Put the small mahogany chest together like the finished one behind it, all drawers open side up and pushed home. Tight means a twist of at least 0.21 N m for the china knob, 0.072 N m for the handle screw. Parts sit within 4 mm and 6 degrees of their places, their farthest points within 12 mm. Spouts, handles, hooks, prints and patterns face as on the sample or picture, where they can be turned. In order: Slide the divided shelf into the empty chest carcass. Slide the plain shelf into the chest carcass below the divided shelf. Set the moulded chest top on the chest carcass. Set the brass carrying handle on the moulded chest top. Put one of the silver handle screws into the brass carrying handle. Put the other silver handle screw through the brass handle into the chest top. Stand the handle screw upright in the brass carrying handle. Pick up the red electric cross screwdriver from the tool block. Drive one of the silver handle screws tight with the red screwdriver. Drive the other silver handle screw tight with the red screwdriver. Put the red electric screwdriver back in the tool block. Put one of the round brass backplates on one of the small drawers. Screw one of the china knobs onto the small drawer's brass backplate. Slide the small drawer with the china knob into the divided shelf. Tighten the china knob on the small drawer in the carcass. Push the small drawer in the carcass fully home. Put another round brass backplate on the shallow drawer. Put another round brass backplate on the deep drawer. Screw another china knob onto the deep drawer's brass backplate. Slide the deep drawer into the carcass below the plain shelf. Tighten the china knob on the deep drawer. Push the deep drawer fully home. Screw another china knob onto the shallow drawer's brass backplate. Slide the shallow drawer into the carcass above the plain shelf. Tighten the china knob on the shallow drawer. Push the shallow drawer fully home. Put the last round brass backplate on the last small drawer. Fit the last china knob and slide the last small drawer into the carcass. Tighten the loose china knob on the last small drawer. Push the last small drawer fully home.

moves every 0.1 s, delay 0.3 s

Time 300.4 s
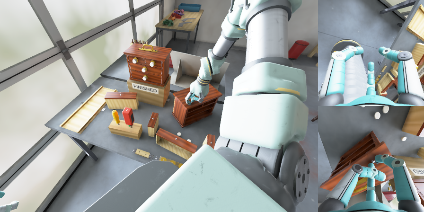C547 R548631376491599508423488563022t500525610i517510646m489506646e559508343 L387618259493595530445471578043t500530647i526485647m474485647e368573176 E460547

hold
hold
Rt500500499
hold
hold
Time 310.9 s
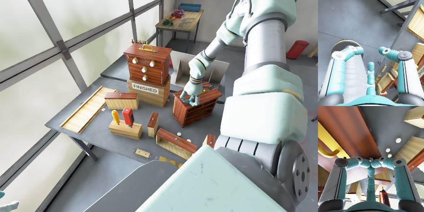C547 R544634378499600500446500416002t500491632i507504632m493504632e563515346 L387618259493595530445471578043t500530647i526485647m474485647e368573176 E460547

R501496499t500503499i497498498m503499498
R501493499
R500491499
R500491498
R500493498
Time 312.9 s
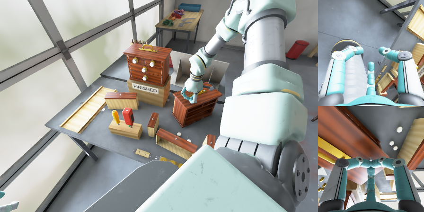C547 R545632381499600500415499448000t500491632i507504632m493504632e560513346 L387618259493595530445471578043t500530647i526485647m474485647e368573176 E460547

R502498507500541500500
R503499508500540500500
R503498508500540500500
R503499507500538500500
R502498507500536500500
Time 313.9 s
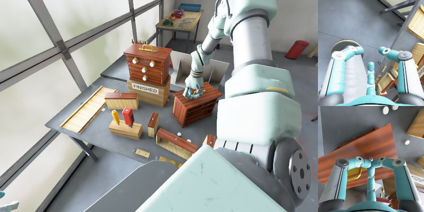C547 R546631388500600500418500557000t500491632i507504632m493504632e552514348 L387618259493595530445471578043t500530647i526485647m474485647e368573176 E460547

R506501510
R505500508
hold
hold
hold
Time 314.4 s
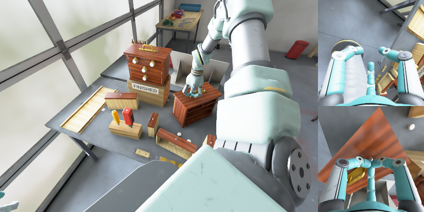C547 R548632392500600499429500571000t500491632i507504632m493504632e552517349 L387618259493595530445471578043t500530647i526485647m474485647e368573176 E460547

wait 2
R500500499
R500502499
R500503499
R500503499
hold
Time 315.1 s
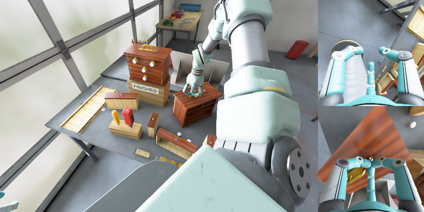C547 R548633393500600499429500571000t500491632i507504632m493504632e552518349 L387618259493595530445471578043t500530647i526485647m474485647e368573176 E460547

hold
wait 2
Rt500502499i497499498m502499499
Rt500499500i499500500m501500500
Rt500498500i501501500m499501500
Rt500497500i503501500m497502500
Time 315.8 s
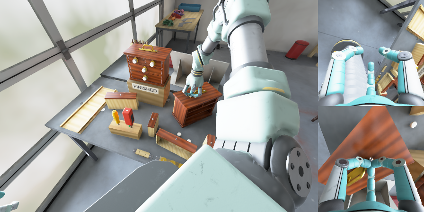C547 R548634393500600499429500571001t500491632i507504632m493504632e552519350 L387618259493595530445471578043t500530647i526485647m474485647e368573176 E460547

Rt500496500i504502500m496502500
Rt500495500i505503500m495503500
hold
hold
hold
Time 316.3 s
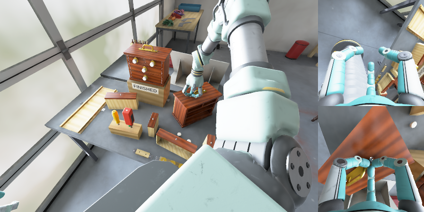C547 R548634393500600499429500571009t500486632i511506633m490506632e552519350 L387618259493595530445471578043t500530647i526485647m474485647e368573176 E460547

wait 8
R501497499
R501495498
R500492498
R499490498
R498488498
R498490498
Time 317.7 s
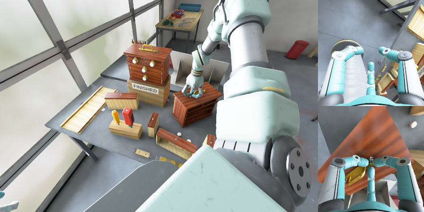C547 R549633393500600499429500571014t500485632i513508633m487508632e552518349 L387618259493595530445471578043t500530647i526485647m474485647e368573176 E460547

R499493498
hold
hold
hold
R499484497e505492495
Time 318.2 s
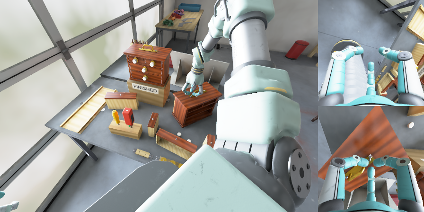C547 R548630392500600499429500570014t500485632i513508633m487508632e552515349 L387618259493595530445471578043t500530647i526485647m474485647e368573176 E460547

R498470495e507481489
R496456493e508472483
R496452492e509471481
R496452492e513474480
R497457493e515479482
R498470496e511487488
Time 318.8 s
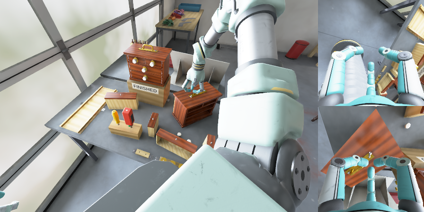C547 R547621391500600500429500571014t500485632i513508633m487508632e555507343 L387618259493595530445471578043t500530647i526485647m474485647e368573175 E460547

Re505495495
R500495499
hold
hold
hold
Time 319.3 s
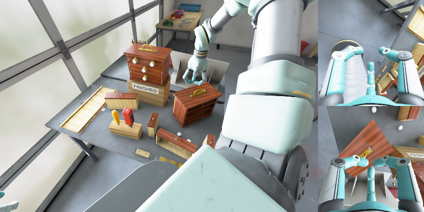C547 R546607390500600500429500570014t500485632i513508633m487508632e559501338 L387618259493595530445471578043t500530647i526485647m474485647e368573176 E460547

hold
R499499499501499501500
R496500500502498503500
R492501501503495505500e503503501
R489501501504493507500e505503501
R485501502505490509500e507504501
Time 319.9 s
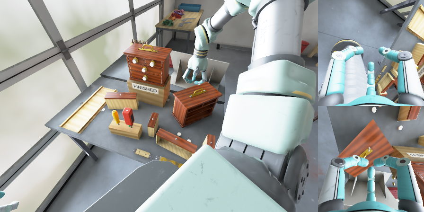C547 R545607390499600500429500570014t500485632i513508633m487508632e560502338 L387618259493595530445471578043t500530647i526485647m474485647e368573176 E460547

R481501503507488511500e511505500
R477501505509487513500e513506500
R475500507512485515500e515507500
R472497508514484516500e518508499
R471494510517484516500e520509498
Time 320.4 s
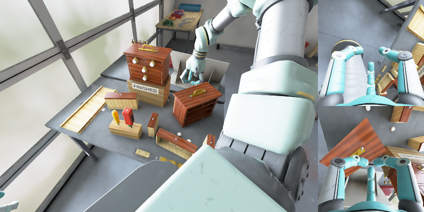C547 R538608392485599507421484559014t500485632i513508633m487508632e564503338 L387618259493595530445471578043t500530647i526485647m474485647e368573176 E460547

R470492511520484515500e521511498
R471488513523485515500e523513498
R472485514525486513500e524514498
R475482515528487511500e525515497
R479481516530489508500e525517497
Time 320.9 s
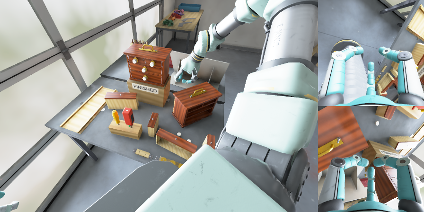C547 R526607396463590522417457535014t500485632i513508633m487508632e572506336 L387618259493595530445471578043t500530647i526485647m474485647e368573176 E460547

R485480516531491505500
R490479515531494501500e525521497
R495479513530497497500e525523497
R501481511529499493500e525523496
R508485508527501488500e524527497
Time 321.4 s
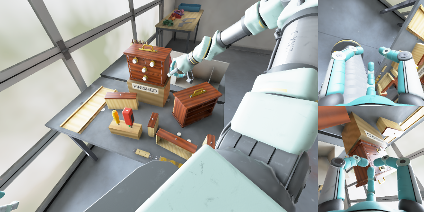C547 R516600404447570547420440499014t500485632i513508633m487508632e584513335 L387618259493595530445471578043t500530647i526485647m474485647e368573176 E460547

R512489504524501483500e523528497
R516493499521502479500e521530497
R519498494517502475500e520531497
R522502489513501472500e518532497
R524506485509500469500e516532498
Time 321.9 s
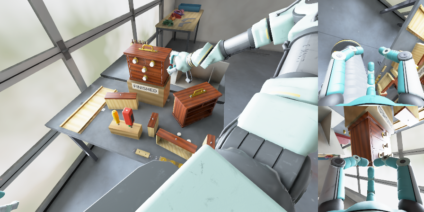C547 R518593409454554571413457477014t500485632i513508633m487508632e594523333 L387618259493595530445471578043t500530647i526485647m474485647e368573176 E460547

R526509482505499467500e515534498
R527511480502498466500e512534499
R528513480499498467500e511535499
R528513479497497467500e507535500
R527513480496497468500e506536501
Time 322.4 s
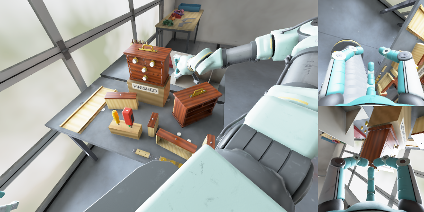C547 R528595405478556580404500473014t500485632i513508633m487508632e601537331 L386618259493595530445471578043t500530647i526485647m474485647e368573176 E460547

R526512481495496469500e504537501
R524510482495496471500e502537502
R522508484494495473500e499536502
R519506485494495474500e499535504
R516505488495494476500e495535503
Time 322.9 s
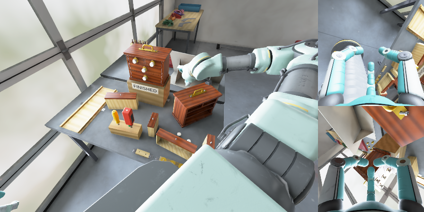C547 R540602396504565576417545466014t500485632i513508633m487508632e604549331 L386618260493595530445471578043t500530647i526485647m474485647e368573176 E460547

R513503490495494477500e495534504
R510501491496494479500e492530505
R507499493496493480500
R504498494497493482500
R502497495497493483500
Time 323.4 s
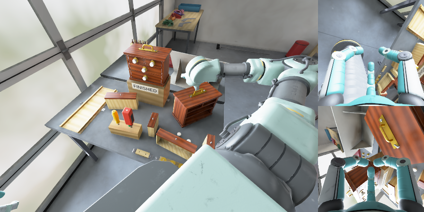C547 R546604392520567572438565456014t500485632i513508633m487508632e602561332 L386618260493595530445471578043t500530647i526485647m474485647e368573176 E460547

R501497496497493485500
R500496496498493487500
R499496497498494489500
R499496498499495490500
R498497498499496492500
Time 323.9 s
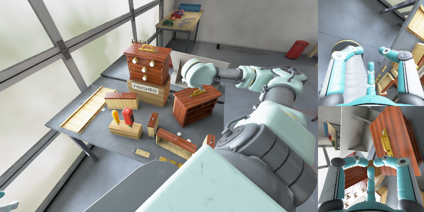C547 R548604390529564571461576447014t500485632i513508633m487508632e599569334 L387618259493595530445471578043t500530647i526485647m474485647e368573176 E460547

R499497499
R499497498500498497500
hold
hold
R501499499
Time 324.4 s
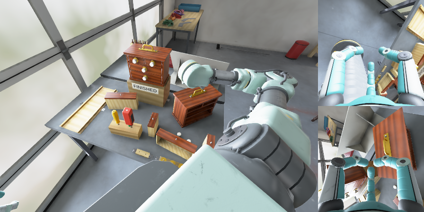C547 R547603389532562572474579444014t500485632i513508633m487508632e597572335 L387618259493595530445471578043t500530647i526485647m474485647e368573176 E460547

hold
hold
hold
Rt500509507i492495501m508495501
Rt500514500
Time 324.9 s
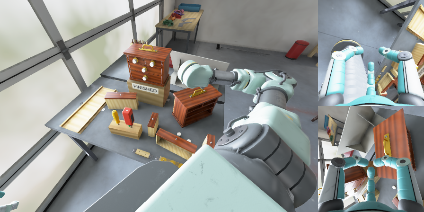C547 R547603389532561572475579444014t500485632i513508633m487508632e597572335 L387618259493595530445471578043t500530647i526485647m474485647e368573176 E460547

Rt500520491i494496502m506496502
Rt500522485i499499504m501499504
Rt500522484i501500504m499500504
Rt500521483i502499504m499499504
Rt500521483i502499505m498497505
Rt500521482i503499504
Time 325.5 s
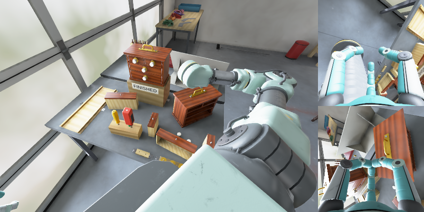C547 R547603389532561572475579444000t500499636i508508638m493508636e597572335 L387618259493595530445471578043t500530647i526485647m474485647e368573176 E460547

Rt500522481i503499504m498496504
Rt500514486i503501504m498497504
Rt500505493m496501505
Rm496502505
hold
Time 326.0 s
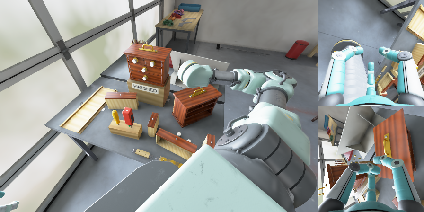C547 R547603389532561572475579444016t500521619i513508644m490506641e597572335 L387618259493595530445471578043t500530647i526485647m474485647e368573176 E460547

Rm499501501
R500504499
R501515499
R501526498
R501532499
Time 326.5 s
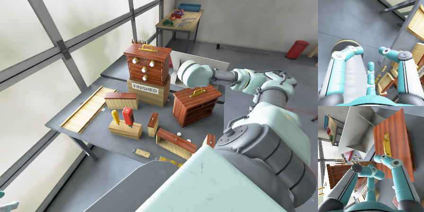C547 R547603389532561572475579444023t500524614i515509647m485509647e597572335 L387618259493595530445471578043t500530647i526485647m474485647e368573176 E460547

R501534499
R501535499
R500535498e498523494
R500533498
R500526498
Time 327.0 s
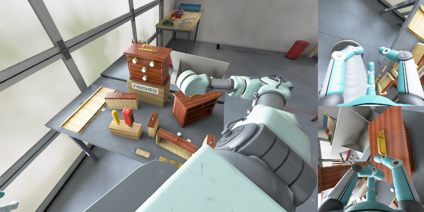C547 R547617389532561572475579444023t500524614i515509647m485509647e597577333 L387618259493595530445471578043t500530647i526485647m474485647e368573176 E460547

R501515499
hold
hold
hold
hold
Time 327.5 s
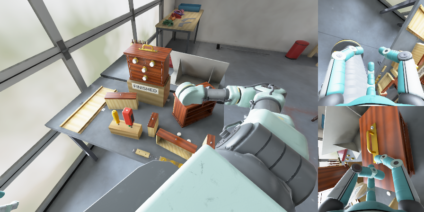C547 R547626389532561572475579444023t500524614i515509647m485509647e597583332 L386618259493595530445471578043t500530647i526485647m474485647e368573176 E460547

hold
R500502499t500500499
R500505499t500499500
R500507499t500500501
R500506499t500500501
R500505499
R500505499t500500499
hold
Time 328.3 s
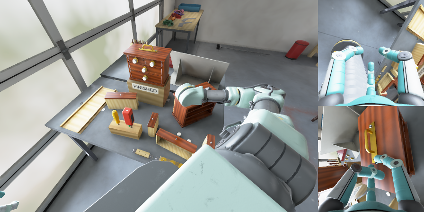C547 R547628389532561572475579444023t500524615i515509647m485509647e596584331 L387618259493595530445471578043t500530647i526485647m474485647e368573176 E460547

Rt500500499
hold
Rt500500501
hold
hold
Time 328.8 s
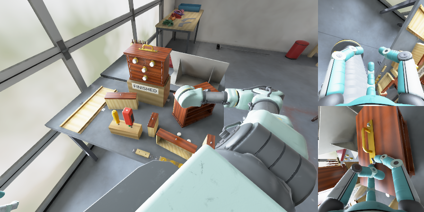C547 R547630389532561572475579444023t500524613i515509647m485509647e596585331 L387618259493595530445471578043t500530647i526485647m474485647e368573176 E460547

R501499499t500500499
hold
R501500499
Ri500499499
Rt500500501
R500499499
Rm499500500
Rt500500498m499501500
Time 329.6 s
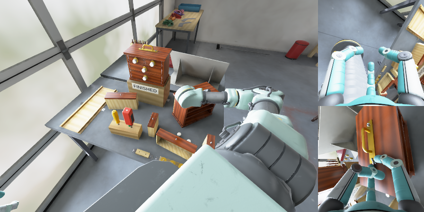C547 R547630389532561572475579444022t500524614i515508646m485508647e596585331 L387618260493595530445471578043t500530647i526485647m474485647e368573176 E460547

Ri497499500m503499500
Rt500500499
Rt500500501i497499500
Rt500500502i497498500m503498500
hold
hold
